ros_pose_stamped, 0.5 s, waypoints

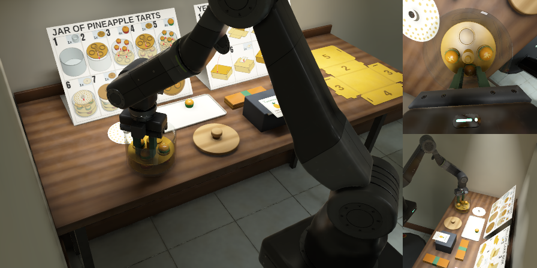R 520 258 67, 0 0 -100, -71 -71 0, 30. Base. Camera -199 518 739, 67 -40 -63, -48 -87 4
pose: {position: {x: 0.5204, y: 0.2579, z: 0.0668}, orientation: {x: 0.924, y: -0.383, z: -0.002, w: 0.001}}
gripper: {position: 0.0300}
base: {forward: 0.0000, left: 0.0000, turn_left: 0.000}

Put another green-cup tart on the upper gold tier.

pose: {position: {x: 0.5203, y: 0.2581, z: 0.0660}, orientation: {x: 0.924, y: -0.383, z: -0.001, w: 0.000}}
gripper: {position: 0.0399}
base: {forward: -0.0001, left: 0.0003, turn_left: -0.001}
